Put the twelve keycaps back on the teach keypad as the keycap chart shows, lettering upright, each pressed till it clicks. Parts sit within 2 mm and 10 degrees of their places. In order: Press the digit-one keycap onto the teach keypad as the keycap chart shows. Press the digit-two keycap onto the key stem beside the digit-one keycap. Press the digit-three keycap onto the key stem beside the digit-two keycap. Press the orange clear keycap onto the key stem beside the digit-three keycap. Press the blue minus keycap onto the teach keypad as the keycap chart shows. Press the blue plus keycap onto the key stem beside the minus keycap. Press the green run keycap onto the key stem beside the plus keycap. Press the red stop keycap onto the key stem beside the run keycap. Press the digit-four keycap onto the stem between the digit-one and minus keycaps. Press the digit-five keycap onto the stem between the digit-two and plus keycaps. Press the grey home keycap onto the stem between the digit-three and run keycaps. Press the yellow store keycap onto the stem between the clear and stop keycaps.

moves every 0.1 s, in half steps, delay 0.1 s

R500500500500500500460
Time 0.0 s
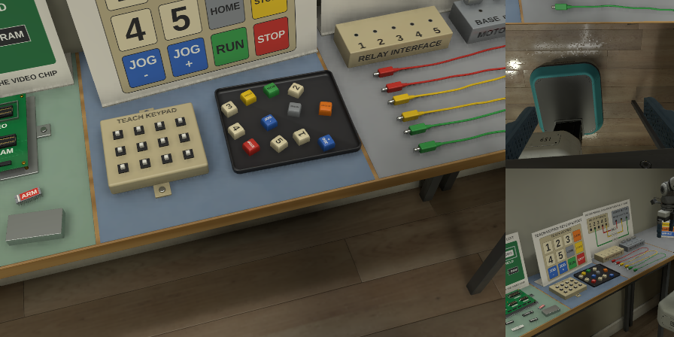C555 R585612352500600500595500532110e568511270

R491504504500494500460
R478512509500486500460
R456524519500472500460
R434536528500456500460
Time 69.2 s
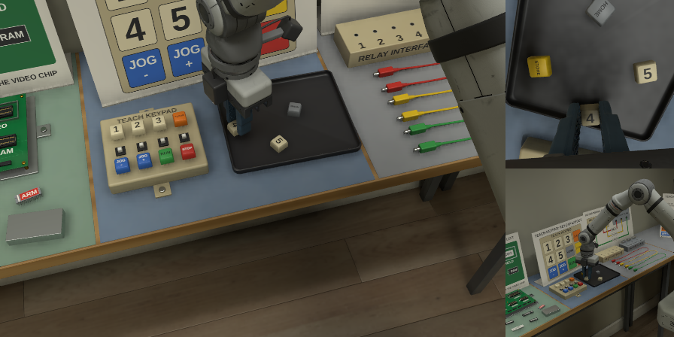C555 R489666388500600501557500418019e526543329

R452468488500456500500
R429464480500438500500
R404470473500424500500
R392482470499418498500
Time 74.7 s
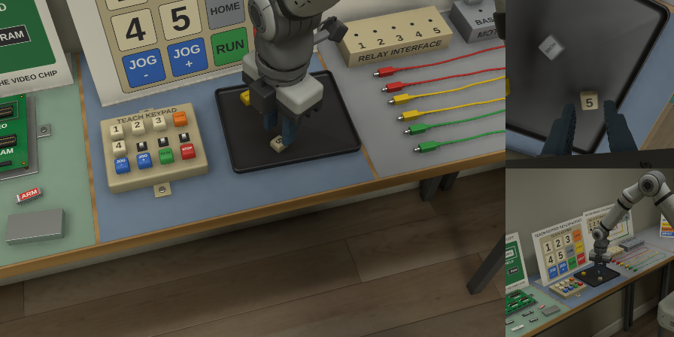C555 R505664381500600500565500424028e535536325

R500510500
R500520500
R500526500
R500524500500498500500
R500518500
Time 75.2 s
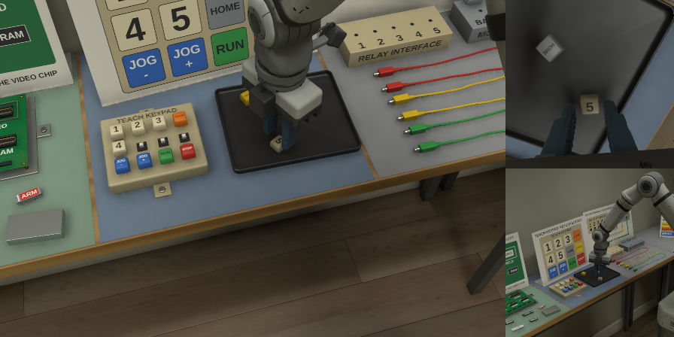C555 R505667381500600500566500424028e534538327

R500510500
R499504498
hold
R500500500500500500471
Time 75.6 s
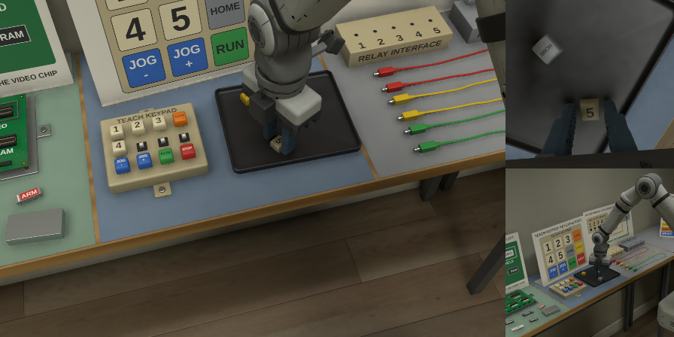C555 R505670381500600500566500425028e533539328

hold
hold
hold
hold
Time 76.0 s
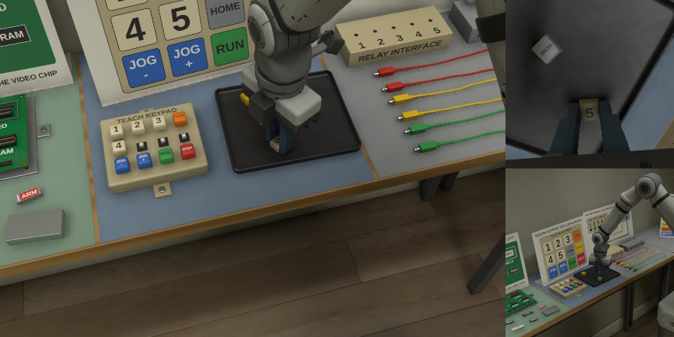C555 R505670381500600500566500425019e533539328

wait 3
R500484500
R497468499
R488460498500490500500
R472462496500478500500
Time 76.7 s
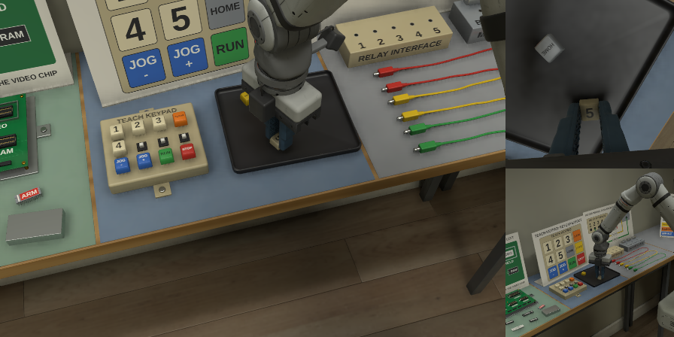C555 R505667381500600500566500425018e534538326

R444464495500460500500
R416464492500444500500
R390472490500432500500
R376484489500426500500
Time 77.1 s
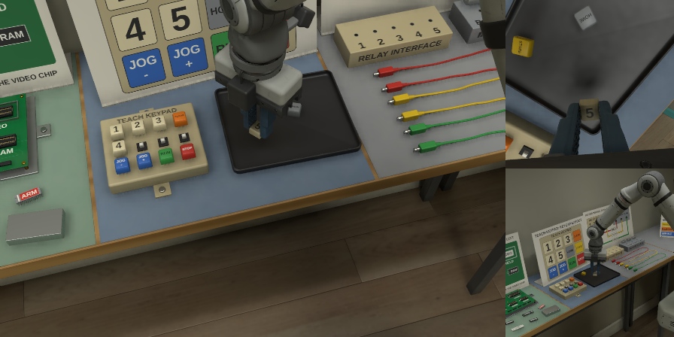C555 R494659380500600500583500444018e531536323

R367494489500422500500
R369498488500424500500
R385502490500432500500
R407506491501444502500
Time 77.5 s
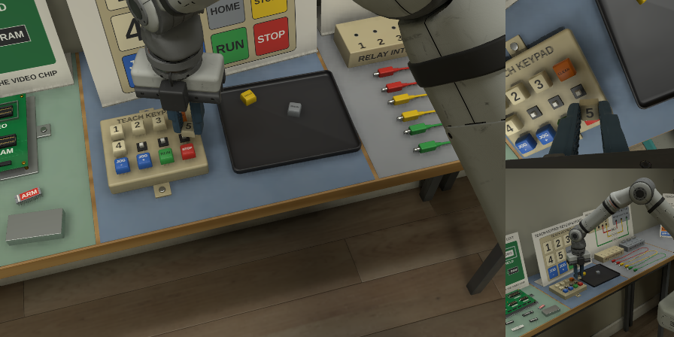C555 R466657377501600500600499499018e515545321

R437508494501462502500
R462508497501476502500
R482504499
R494502500498496501500
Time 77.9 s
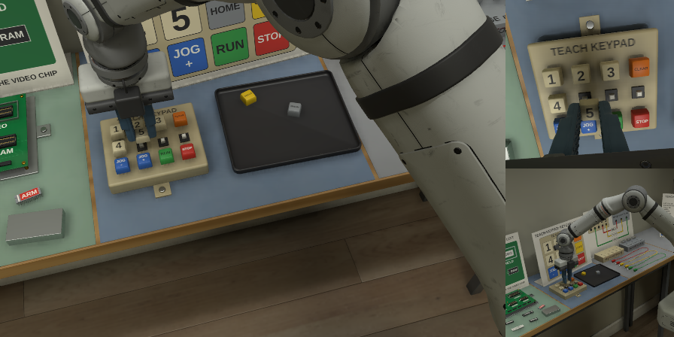C555 R454659377500600500597500525018e510549321

hold
R500500500500500500500
hold
hold
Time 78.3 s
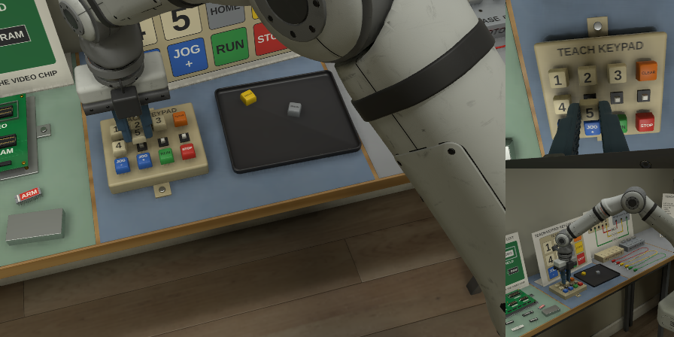C555 R453659377500600500597500525018e510549321

R503508501
R503518501
R502524499
R500522500
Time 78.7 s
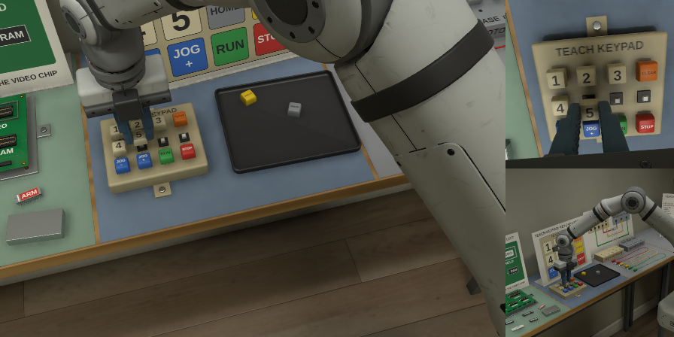C555 R454661377500600500597500525018e509550322

R500518500
R500514500
hold
hold
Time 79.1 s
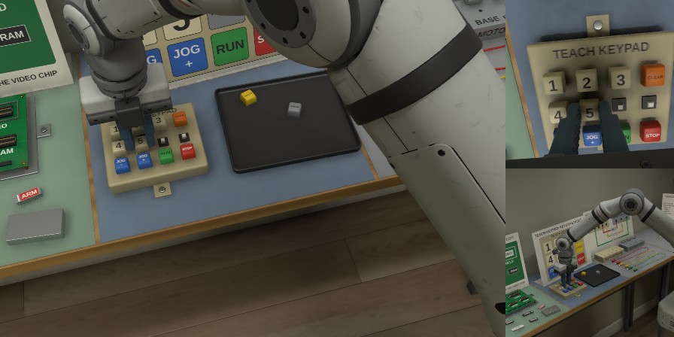C555 R454664377500600500597500525018e509552323

R502504499
R502500499500500500514
R502500499500500500504
hold
hold
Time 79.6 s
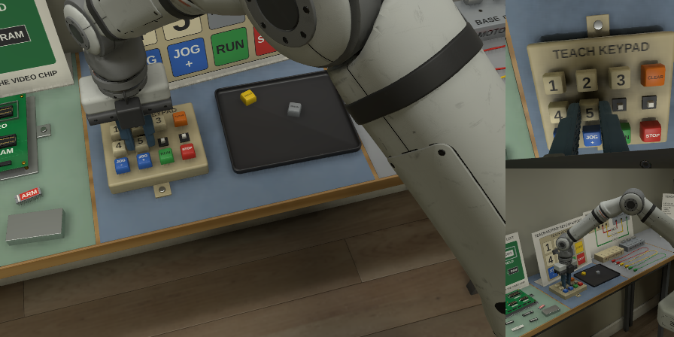C555 R454664376500600500597500525022e509552323

hold
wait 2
R500486500
R501474502500498500500
R510474504500486500500
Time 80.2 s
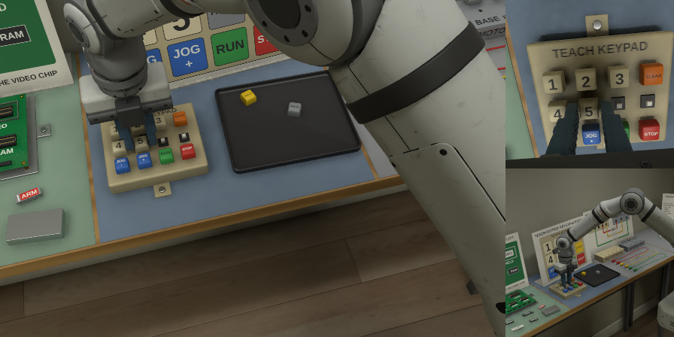C555 R454662377500600500597500525022e509551322

R523486508500470500506
R543490515500446500500
R559490523500424500500
R573492528500406500500
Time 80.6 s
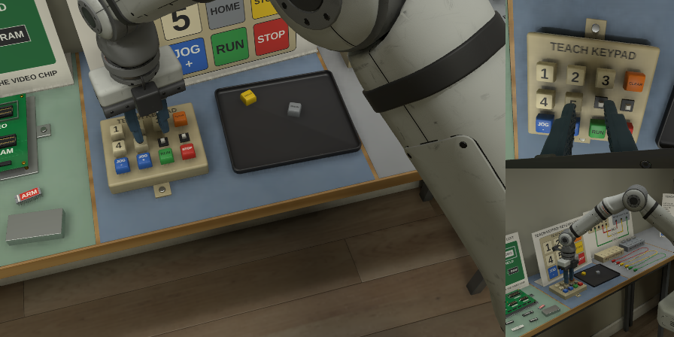C555 R460659379500600500587500550028e512548322

R580496529500396500500
R584498530501390497500
R585498532501390497500
R583498532502390499500
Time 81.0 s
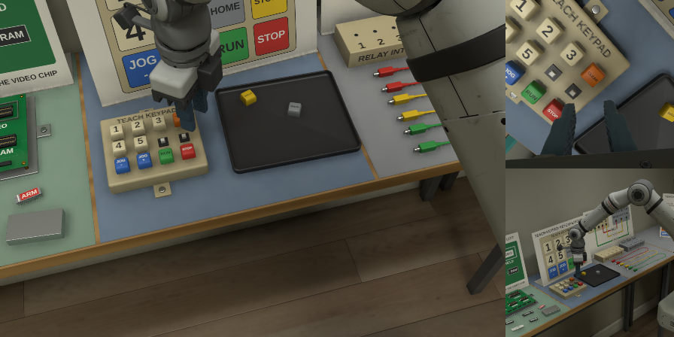C555 R478658385500600500523500597028e522543325

R582500531500390500500
R584500530500390500500
R582502531501390497500
R583506532501390497500
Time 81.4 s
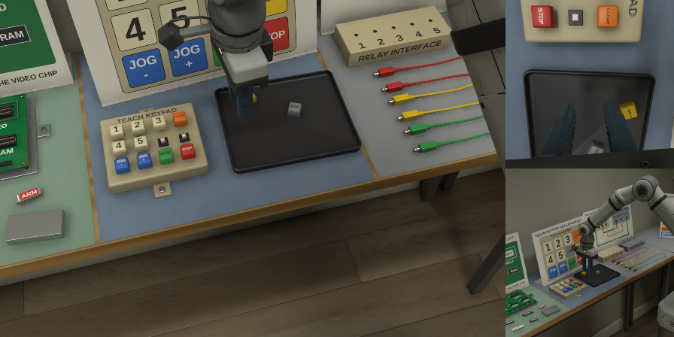C555 R495659392500600500449500586028e531541328

R580510531500392500500
R570516527500404500500
R556522520500420500500
R535520511502444499500
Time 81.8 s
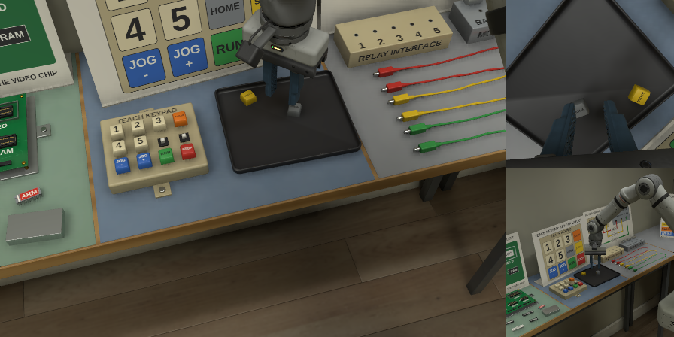C555 R508661397500600500409500542028e536541331

R520516507502466499500
R508506503502484499500
R503502501
hold
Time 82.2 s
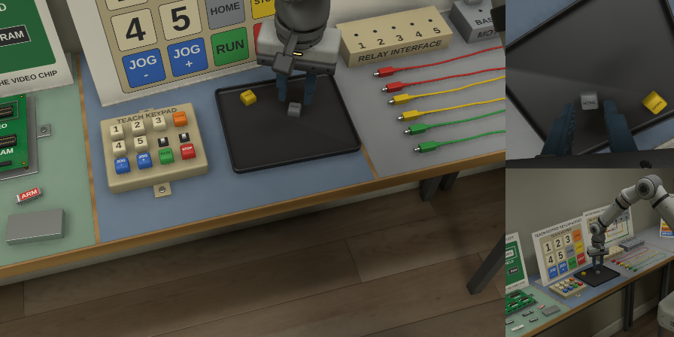C555 R511664398500600500402500521028e538542334

hold
R500510500
R500520500497498499500
R502528499
R500524500
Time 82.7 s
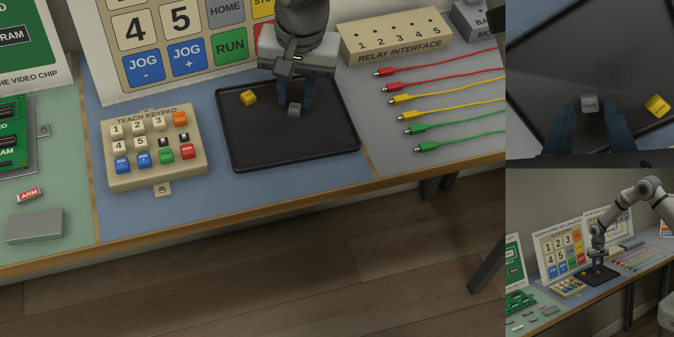C555 R511666398500600499402500520028e538543335

R500518500
R500510500
R500506500
hold
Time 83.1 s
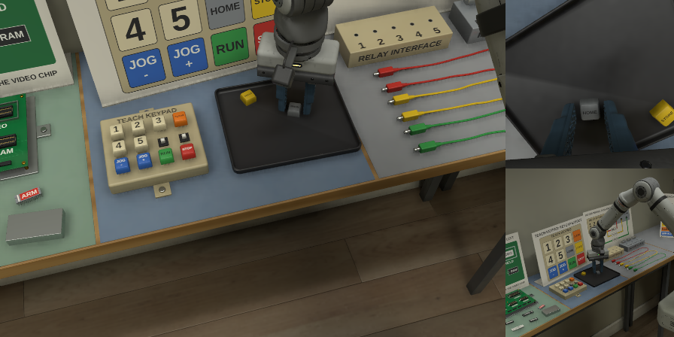C555 R512670398500600499402501520028e537545336

hold
R500498500502500499471
hold
hold
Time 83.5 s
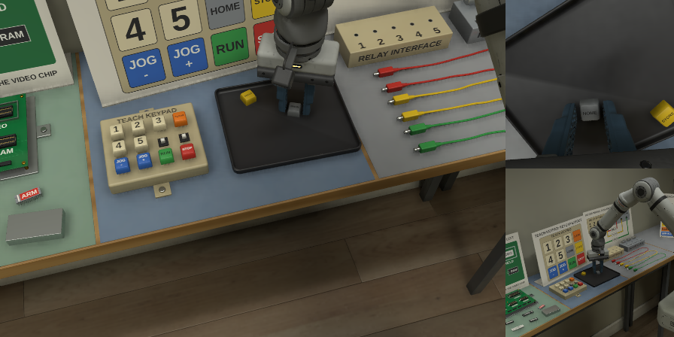C555 R511670398501600500402501520022e537545336

hold
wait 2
R500484500
R499468498500502500500
R494464496501514502500
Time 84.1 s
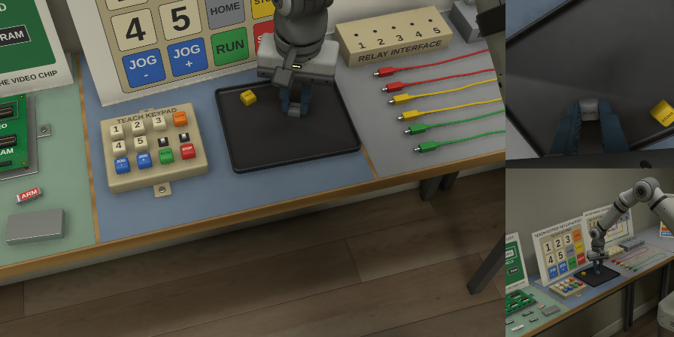C555 R512669398501600500402501520018e537545336

R486472493498530501500
R471474488498556501500
R456468484500578500500
R442470476500594500500
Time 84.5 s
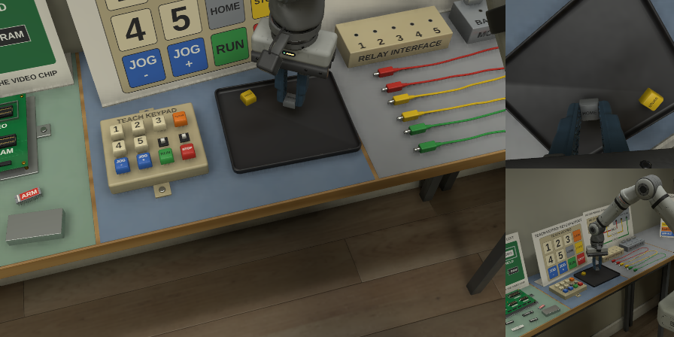C555 R508662396500600500411500546018e536541331

R433478474500604500500
R427486472500608500500
R427490470500610500500
R427494470500610500500
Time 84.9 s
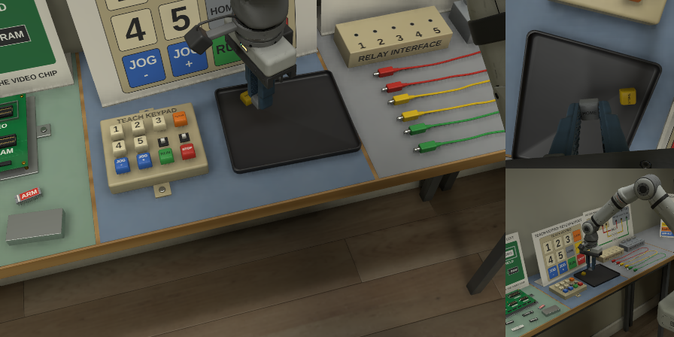C555 R496658392500600500455500589018e531540328

R426498473500610500500
R427500470500610500500
R427500470501610502500
R427500470501610502500
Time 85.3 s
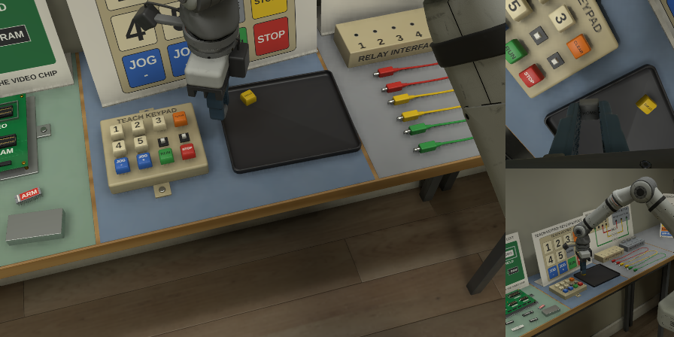C555 R479657385501600500538500592018e522542325

R427500472501608502500
R435504475498596501500
R448508480498580501500
R466508486500556500500
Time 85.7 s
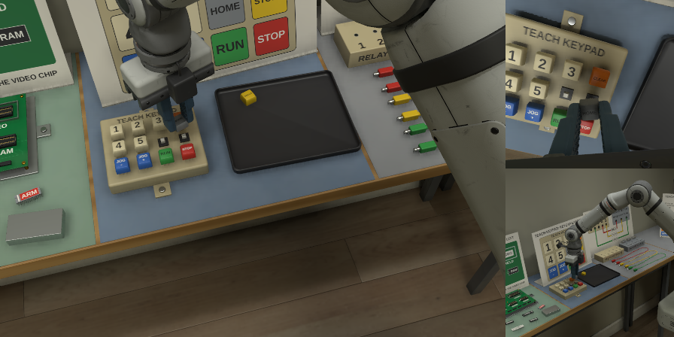C555 R465658380501600500589500546018e515546323

R479506491501534502500
R491502495501516502500
R497500499
hold
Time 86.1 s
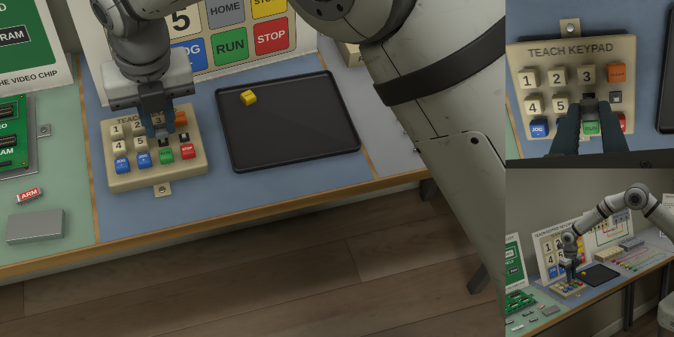C555 R461659379500600500597500526018e514547322

R500500500500500500500
hold
R500506500
R500514500500502500500
R500522500
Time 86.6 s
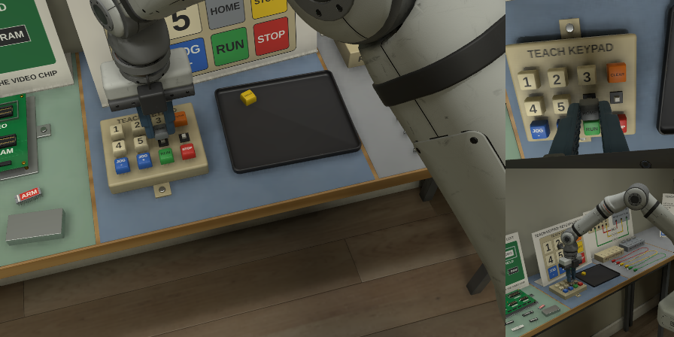C555 R461660378500600500597500525018e513547323

R500522500
R500518500
R500516500
R500512500
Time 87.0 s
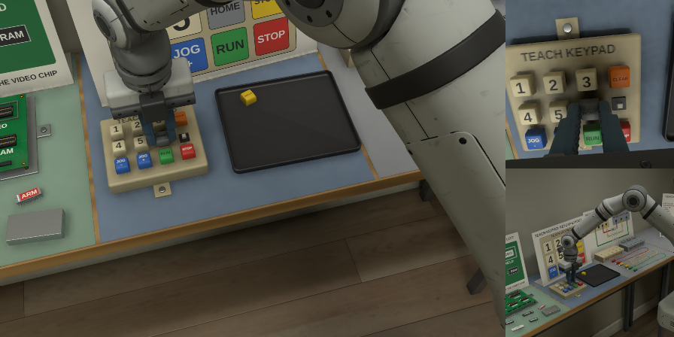C555 R461664379500600500597500524018e513549324

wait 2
R503506501
R503502501500500500514
R503502501500500500504
hold
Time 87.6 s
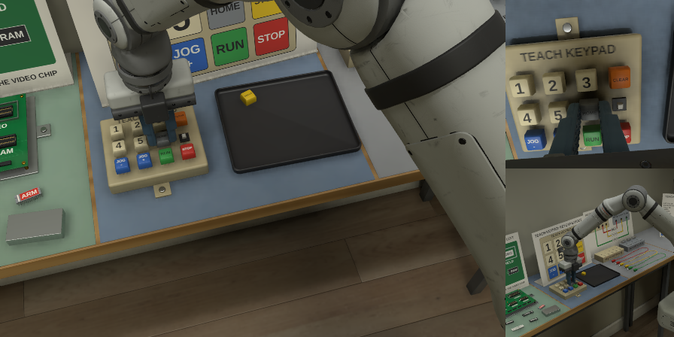C555 R461664379500600500597500524018e513549324

hold
hold
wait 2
R500486500
R503474501
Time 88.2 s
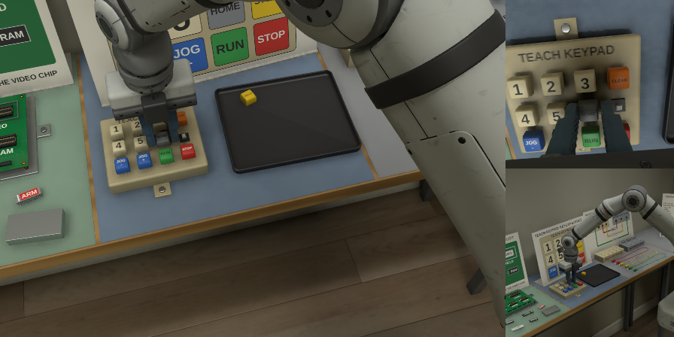C555 R462664379500600500597500524022e513549324

R510472509500496500500
R523484519500494500506
R540490533500488500500
R556490546500484500500
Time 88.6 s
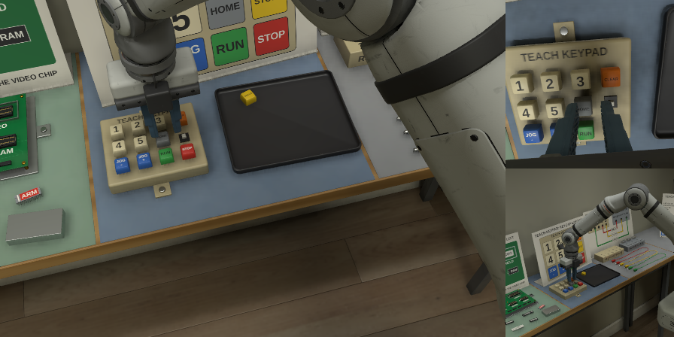C555 R465660381500600500596500527022e516547324

R570492558500480500500
R576498563500478500500
R580504566500478500500
R577508565501478497500
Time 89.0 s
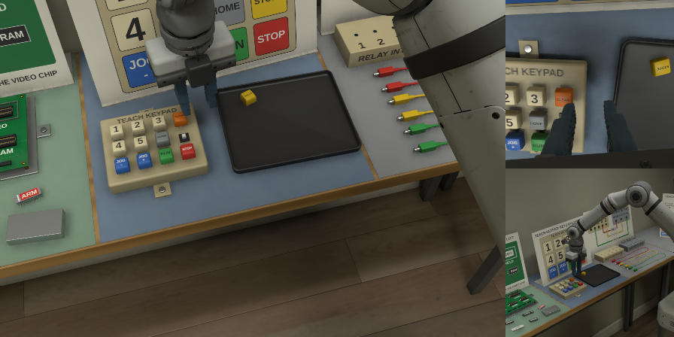C555 R479659393500600500591501541028e524547330

R567516556501480497500
R553522543500484500500
R535522527500490500500
R520516517502494499500
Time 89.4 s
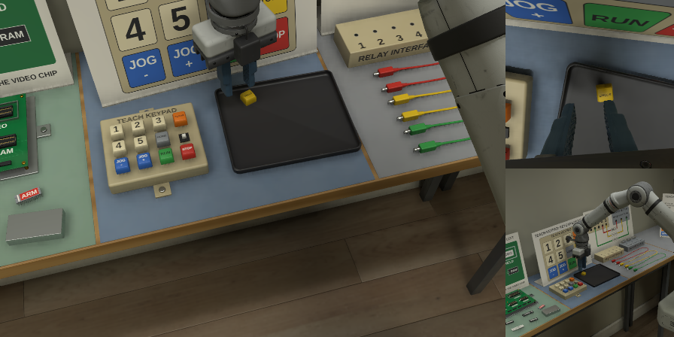C555 R490662402500600499586500551028e528549335

R508508508502496499500
hold
hold
hold
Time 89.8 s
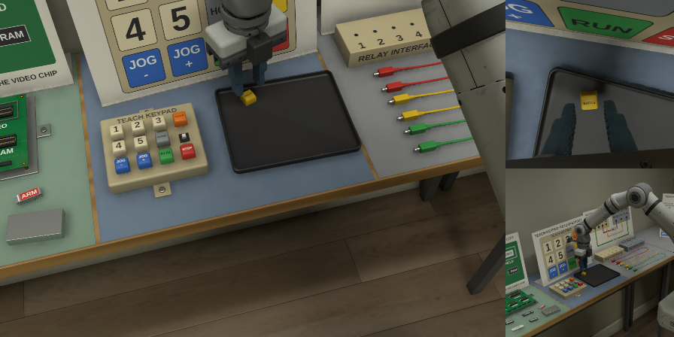C555 R493664405500600500584500554028e529551337

R500510500
R500520500
R500526500
R500522500
R500516500
